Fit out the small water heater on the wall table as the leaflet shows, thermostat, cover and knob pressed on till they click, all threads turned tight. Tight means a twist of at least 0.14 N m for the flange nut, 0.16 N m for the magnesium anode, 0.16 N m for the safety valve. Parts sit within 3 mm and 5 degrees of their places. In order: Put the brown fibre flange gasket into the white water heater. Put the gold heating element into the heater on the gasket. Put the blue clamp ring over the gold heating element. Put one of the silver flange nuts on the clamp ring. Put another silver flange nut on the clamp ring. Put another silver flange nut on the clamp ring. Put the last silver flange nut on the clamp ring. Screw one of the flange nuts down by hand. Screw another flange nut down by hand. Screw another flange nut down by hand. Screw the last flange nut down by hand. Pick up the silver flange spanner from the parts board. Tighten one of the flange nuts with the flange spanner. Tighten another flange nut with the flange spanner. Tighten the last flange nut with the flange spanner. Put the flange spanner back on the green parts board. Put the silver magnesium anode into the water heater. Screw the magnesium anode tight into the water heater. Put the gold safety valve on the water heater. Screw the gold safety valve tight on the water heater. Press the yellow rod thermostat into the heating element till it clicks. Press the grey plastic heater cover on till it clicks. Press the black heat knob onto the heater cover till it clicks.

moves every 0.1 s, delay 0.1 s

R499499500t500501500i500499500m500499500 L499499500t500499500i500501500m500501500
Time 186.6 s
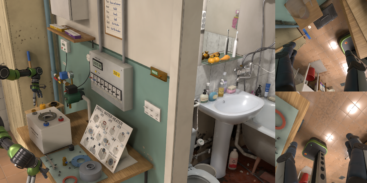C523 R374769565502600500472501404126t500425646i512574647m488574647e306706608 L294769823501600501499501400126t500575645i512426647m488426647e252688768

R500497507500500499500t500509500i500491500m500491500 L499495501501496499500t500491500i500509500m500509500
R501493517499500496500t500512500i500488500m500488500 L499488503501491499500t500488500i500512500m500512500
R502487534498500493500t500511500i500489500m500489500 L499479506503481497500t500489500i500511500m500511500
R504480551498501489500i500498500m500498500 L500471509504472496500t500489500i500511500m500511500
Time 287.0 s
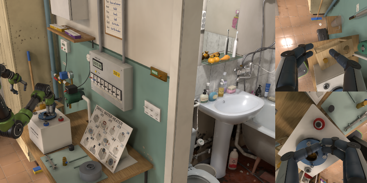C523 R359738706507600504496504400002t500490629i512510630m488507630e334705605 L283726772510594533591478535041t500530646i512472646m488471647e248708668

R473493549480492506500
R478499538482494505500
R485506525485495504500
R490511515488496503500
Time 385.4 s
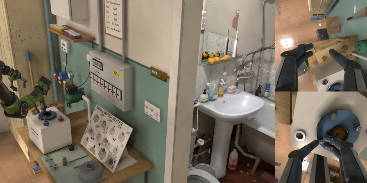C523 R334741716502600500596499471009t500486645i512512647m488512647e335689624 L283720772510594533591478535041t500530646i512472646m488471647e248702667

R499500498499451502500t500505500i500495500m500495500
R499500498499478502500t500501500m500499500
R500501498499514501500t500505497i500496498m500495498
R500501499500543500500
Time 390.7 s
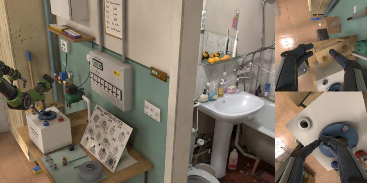C523 R334741716500600500599500516001t500490646i512506647m488510647e337682633 L283720772510594533591478535041t500530646i512472646m488471647e248702667

R500500499501572500500t500507498m500494498
R501500499501575500500
R501500499501576501500
R501501499501576501500
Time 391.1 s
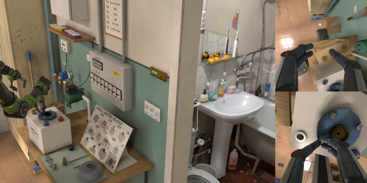C523 R334741717501600499585499448000t500492645i512504645m488507646e335690622 L283720772510594533591478535041t500530646i512472646m488471647e248702667

R501501499502572501500t500503499m500497499
R500499498502551500500t500501500m500499500
R500498498502527500500t500499500i500501500m500501500
R499498498502509500500t500498500i500503500m500502500
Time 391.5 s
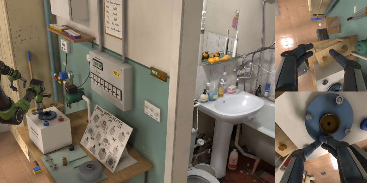C523 R335741717500600499525499403000t500492645i512504645m488507646e331695614 L283720772510594533591478535041t500530646i512472646m488471647e248702668

R499497498501500500500t500497500i500504500m500504500
Rt500496500i500505500m500505500
Rt500495500i500506501m500505500
Ri500506501
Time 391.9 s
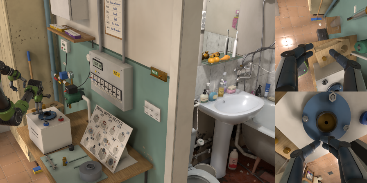C523 R334741717500600500519500402003t500489645i512507645m488510646e330695613 L283720772510594533591478535041t500530646i512472646m488471647e248702668

hold
Ri500503501
hold
R500499499500488500500
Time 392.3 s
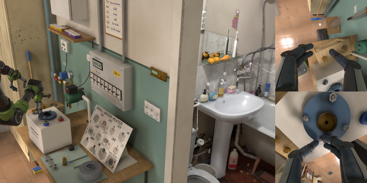C523 R334741717500600500519500402011t500485645i512513646m488513646e330695613 L283720772510594533591478535041t500530646i512472646m488471647e248702667

R500500499500466500500
R500500498500446500500
R500500498500433500500
R500499499501429501500
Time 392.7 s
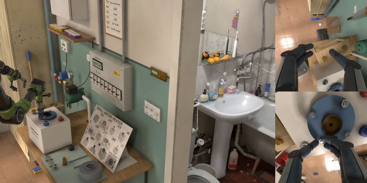C523 R334741716501600499553499415012t500485645i512514646m488514646e332694615 L283720772510594533591478535041t500530646i512472646m488471647e248702667

R499499499501427501500
R499499499500426501500t500505500i500496500m500496500
R499500498500426501500
R499500498500439502500t500505500i500495500m500496500
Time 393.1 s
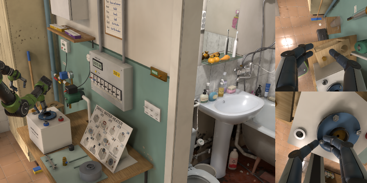C523 R335741716502600500598499480008t500487645i512512646m488512646e336688625 L283720772510594533591478535041t500530646i512472646m488471647e248702667

R498500498t500500499i500495500m500496500
R499500498499496501500t500499500i500495500m500498500
R500500498499530500500i500495500m500501500
R500500499500555500500t500506498i500497498m500496498
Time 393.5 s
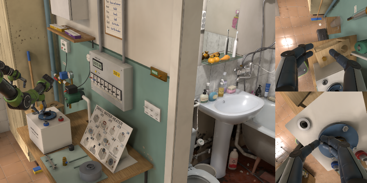C523 R334741717500600500599500516003t500488645i512507647m488510647e337682634 L283720772510594533591478535041t500530646i512472646m488471647e248702667

R500500499500568500500
R500500499501573500500
R500500499501575500500
R501500499501576500500
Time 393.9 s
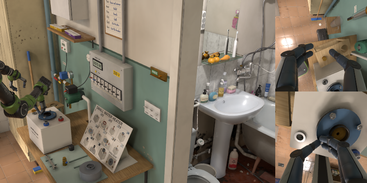C523 R334742717501600499585499447000t500490645i512504645m488508645e335689624 L283720772510594533591478535041t500530646i512472646m488471647e248702667

R501500499502576500500
R501499499502562500500t500503499i500501501
R500498499t500499500i500505502m500502501
R500497499502516500500t500496501i500508502m500505501
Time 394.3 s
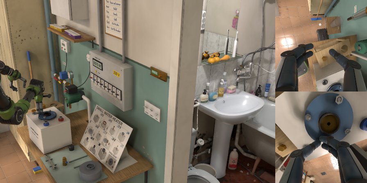C523 R335741717500600499525499403000t500491644i512505645m488507645e331695615 L283720772510594533591478535041t500530646i512472646m488471647e248702668

R500497499501503500500t500494501i500509502m500506501
R500497499501487500500t500495501i500507501m500505501
R499497499500465500500
R500498498500445500500t500499500
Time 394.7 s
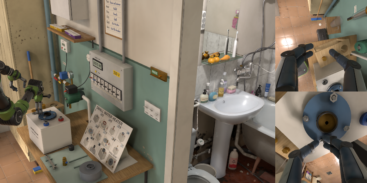C523 R335741717500600500524500403011t500485646i512513647m488513647e330695614 L283720772510594533591478535041t500530646i512472646m488471647e248702668

R499498498501433500500
R499499499501428501500
R499499499501426501500
R499499499500426502500t500505500i500495500m500495500
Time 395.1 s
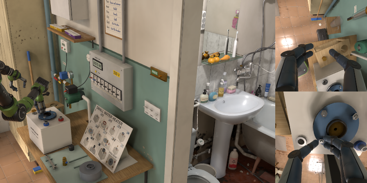C523 R334741716501600499582498442012t500485645i512514647m488513647e334692620 L283720772510594533591478535041t500530646i512472646m488471647e248702667

R499500499500426502500
R499500498500439502500t500505500i500495500m500494500
R499500498t500501500i500494500m500494500
R499500498500496501500i500494500m500497500
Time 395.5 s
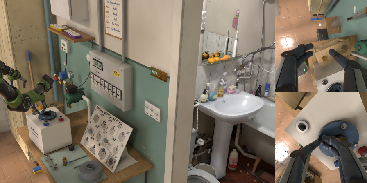C523 R334741717500600501599500514004t500489646i512510647m488509647e337683632 L283720772510594533591478535041t500530646i512472646m488471647e248702667

R500501499499530500500t500504498i500497498m500496498
R500501499500555500500t500507497i500498498m500495497
R500500499500568500500i500498498m500494497
R500500499500574500500
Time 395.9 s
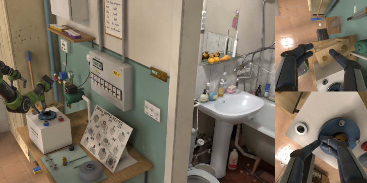C523 R334741716501600500599499485000t500491645i512505645m488507646e337685630 L283720772510594533591478535041t500530646i512472646m488471647e248702667

R500500499501576500500
R501500499501576500500
R501500499502576500500
R501500500502563500500t500503499m500498499
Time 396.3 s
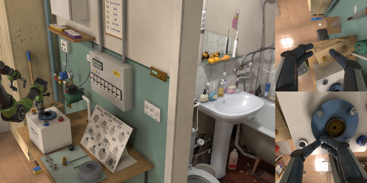C523 R334741717501600498557498418000t500491644i512504645m488506646e333693619 L283720772510594533591478535041t500530646i512472646m488471647e248702668

R500499499t500501500i500501500m500501500
R500498499502517500500t500498500i500502500m500502500
R500497499502504500500t500497500i500503500m500503500
R500497499501499500500t500496500i500505500m500504500
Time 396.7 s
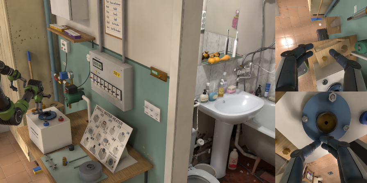C523 R335741717500600499517499402000t500490645i512505645m488507646e330695614 L283720772510594533591478535041t500530646i512472646m488471647e248702668

Ri500505500m500505500
Rt500497500i500505501
Ri500505502m500503501
Rt500498501m500502501
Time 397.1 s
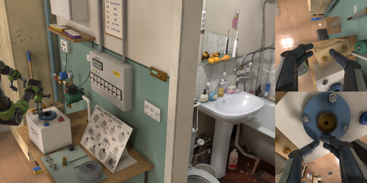C523 R335741717500600500519500402009t500486645i512511646m488512646e330695614 L283720772510594533591478535041t500530646i512472646m488471647e248702668

hold
R500499499501496500500m500501500
R500499498500477500500i500501500
R500499497500455500500
R500499498500438500500
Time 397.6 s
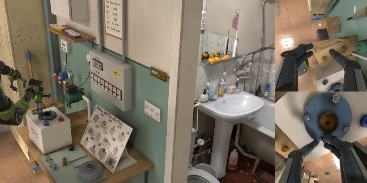C523 R334741717500600500530500405012t500485646i512513647m488514646e331695614 L283720772510594533591478535041t500530646i512472646m488471647e248702667

R499499498501430501500
R499499499501427501500
R499499499501426501500t500505500i500496500m500496500
R499500499500426501500i500495500m500495500
